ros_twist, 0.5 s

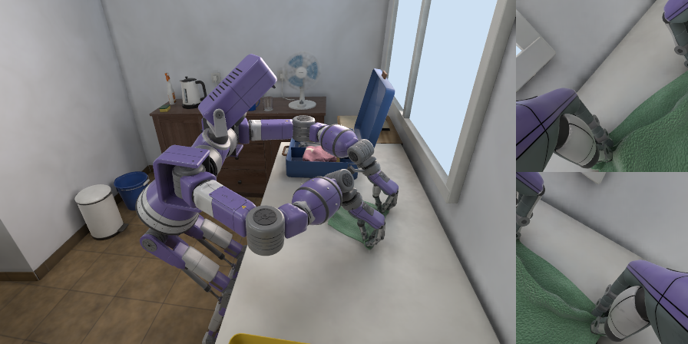R 632 -128 19, -1 0 -100, 98 -21 -1, 1, tips 16 38 125, 21 54 126, 3 55 126, -13 47 121. L 693 38 18, 0 0 -100, -90 43 0, 0, tips 15 -39 125, 21 -51 126, 6 -51 125, -13 -47 121. Base. Camera 499 -897 690, -23 84 -49, 97 22 -7

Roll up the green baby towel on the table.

right_twist: {linear: {x: -0.009, y: 0.003, z: 0.077}, angular: {x: -0.04, y: -0.12, z: 0.02}}
right_gripper: {position: 0.000}
right_thumb: {thumb_x: 0.000, thumb_y: 0.000, thumb_z: 0.000}
right_index: {index_x: 0.000, index_y: 0.000, index_z: 0.000}
right_middle: {middle_x: 0.000, middle_y: 0.000, middle_z: 0.000}
right_ring: {ring_x: 0.000, ring_y: 0.000, ring_z: 0.000}
left_twist: {linear: {x: -0.016, y: 0.005, z: 0.078}, angular: {x: -0.04, y: -0.13, z: 0.00}}
left_gripper: {position: 0.000}
left_thumb: {thumb_x: 0.000, thumb_y: 0.000, thumb_z: 0.000}
left_index: {index_x: 0.000, index_y: 0.000, index_z: 0.000}
left_middle: {middle_x: 0.000, middle_y: 0.000, middle_z: 0.000}
left_ring: {ring_x: 0.000, ring_y: 0.000, ring_z: 0.000}
cmd_vel: {linear: {x: 0.000, y: 0.000}, angular: {z: 0.000}}
